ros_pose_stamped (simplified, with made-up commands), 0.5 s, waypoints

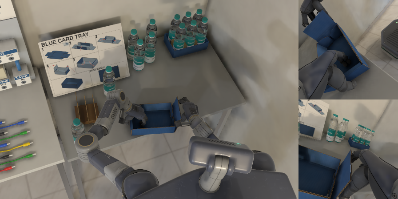R 546 -91 83, 41 23 -88, 91 -21 36, 93, tips 8 -13 122, 23 96 125, 6 95 125, -10 40 66, -22 39 59. L 553 131 21, 1 12 -99, 12 99 12, 53, tips 15 -14 124, 25 -82 125, 6 -80 125, -10 -40 66, -21 -39 59. Base. Camera -326 345 1635, 52 -16 -84, -20 -98 7
right_pose: {position: {x: 0.5464, y: -0.0911, z: 0.0832}, orientation: {x: 0.739, y: 0.629, z: 0.237, w: 0.044}}
right_gripper: {position: 0.0934}
right_thumb: {thumb_x: 0.0079, thumb_y: -0.0129, thumb_z: 0.1216}
right_index: {index_x: 0.0234, index_y: 0.0957, index_z: 0.1255}
right_middle: {middle_x: 0.0062, middle_y: 0.0954, middle_z: 0.1253}
right_ring: {ring_x: -0.0097, ring_y: 0.0400, ring_z: 0.0658}
right_little: {little_x: -0.0217, little_y: 0.0389, little_z: 0.0593}
left_pose: {position: {x: 0.5532, y: 0.1313, z: 0.0210}, orientation: {x: 0.061, y: 0.996, z: 0.059, w: 0.002}}
left_gripper: {position: 0.0526}
left_thumb: {thumb_x: 0.0147, thumb_y: -0.0135, thumb_z: 0.1243}
left_index: {index_x: 0.0249, index_y: -0.0821, index_z: 0.1250}
left_middle: {middle_x: 0.0063, middle_y: -0.0801, middle_z: 0.1250}
left_ring: {ring_x: -0.0096, ring_y: -0.0401, ring_z: 0.0664}
left_little: {little_x: -0.0210, little_y: -0.0393, little_z: 0.0594}
base: {forward: 0.0000, left: 0.0000, turn_left: 0.000}

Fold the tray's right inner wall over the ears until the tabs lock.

right_pose: {position: {x: 0.5465, y: -0.0707, z: 0.0752}, orientation: {x: 0.640, y: 0.735, z: 0.211, w: 0.079}}
right_gripper: {position: 0.0708}
right_thumb: {thumb_x: 0.0154, thumb_y: 0.0052, thumb_z: 0.1262}
right_index: {index_x: 0.0229, index_y: 0.0897, index_z: 0.1261}
right_middle: {middle_x: 0.0061, middle_y: 0.0903, middle_z: 0.1252}
right_ring: {ring_x: -0.0097, ring_y: 0.0405, ring_z: 0.0611}
right_little: {little_x: -0.0205, little_y: 0.0401, little_z: 0.0559}
left_pose: {position: {x: 0.5545, y: 0.1328, z: 0.0155}, orientation: {x: 0.061, y: 0.996, z: 0.063, w: 0.004}}
left_gripper: {position: 0.0530}
left_thumb: {thumb_x: 0.0151, thumb_y: -0.0132, thumb_z: 0.1245}
left_index: {index_x: 0.0228, index_y: -0.0810, index_z: 0.1258}
left_middle: {middle_x: 0.0063, middle_y: -0.0802, middle_z: 0.1251}
left_little: {little_x: -0.0214, little_y: -0.0393, little_z: 0.0587}
base: {forward: 0.0002, left: -0.0001, turn_left: 0.000}
